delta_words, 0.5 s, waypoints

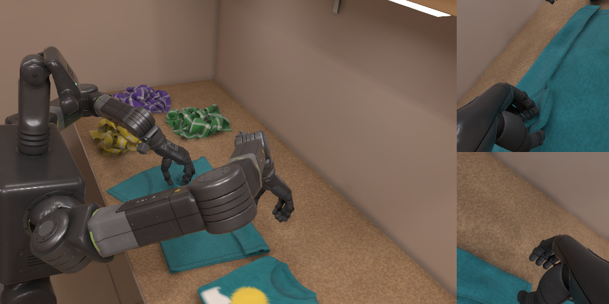R 143 746 932, -20 98 -6, 93 21 30, 52, tips 15 13 125, 21 80 125, 4 81 125, -13 81 122, -28 83 109. L -107 807 1135, 2 100 0, -100 2 -6, 26, tips 15 -26 125, 21 -67 126, 4 -67 125, -12 -68 122, -27 -70 109. Base. Camera 844, 3 52 85, 100 -6 0

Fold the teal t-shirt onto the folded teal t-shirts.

R right 0 open 1t500500500i500500500m500500500r500500500l500500500 L left 4 down 14 tipright 1 open 1t500500500i500500500m500500499r500500500l500500500 B500500500
